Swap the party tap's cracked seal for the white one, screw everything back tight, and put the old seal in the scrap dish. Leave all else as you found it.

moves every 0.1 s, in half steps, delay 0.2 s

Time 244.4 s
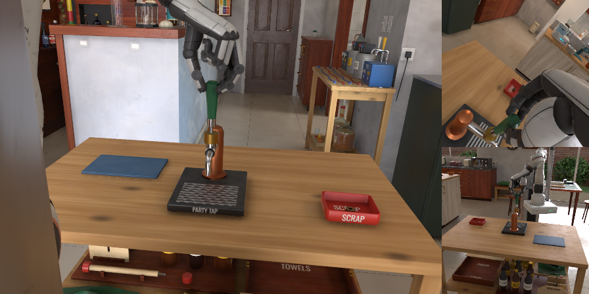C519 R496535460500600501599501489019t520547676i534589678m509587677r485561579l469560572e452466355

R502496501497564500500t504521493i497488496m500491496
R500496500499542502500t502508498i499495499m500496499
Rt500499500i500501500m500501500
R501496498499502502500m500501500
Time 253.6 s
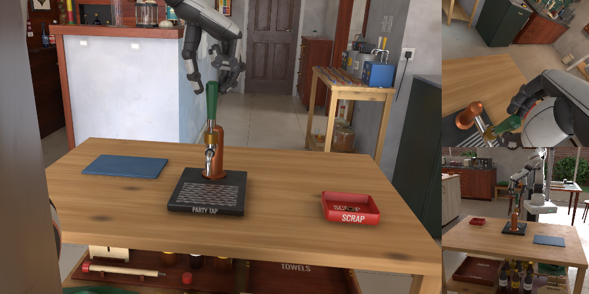C519 R496535460499600498589501545034t521539677i534594678m509594678r486557594l470556584e451462343

R503496497504436501500
R503496497504444501500
R504496498504446501500
R504496498504448501500
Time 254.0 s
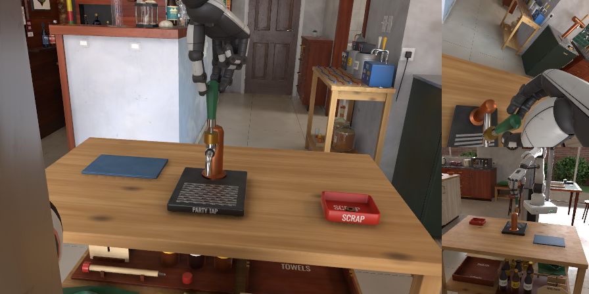C519 R496535460500600498553501585034t521539677i534594678m509594678r486557594l469555584e452460333

R504498498502450501500
R501500498502450501500
R501500498502446501500
R501498498502444501500
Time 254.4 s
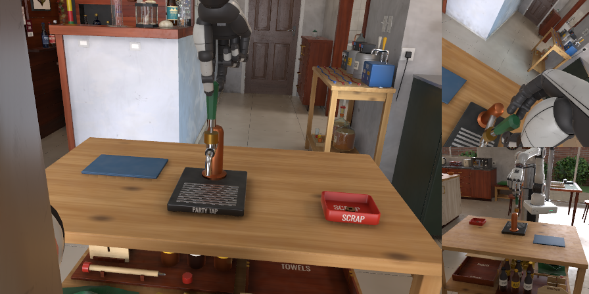C519 R497535460501600499517501599034t521539677i534594678m509594678r486557594l469555584e453460333

R503498500500440503500
R503500500500436503500
R503500500500430503500
R500500500500424503500
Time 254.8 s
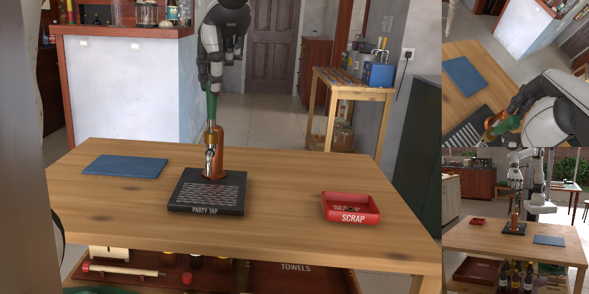C519 R497534460501600500473500596034t521539677i534594678m509594678r486557594l469555584e458462339

R500500500497418503500
R502500501497416503500
R502502501497420503500t500504500i500495500m500497500
R500502500497426503500t500506500i500493500m500495500
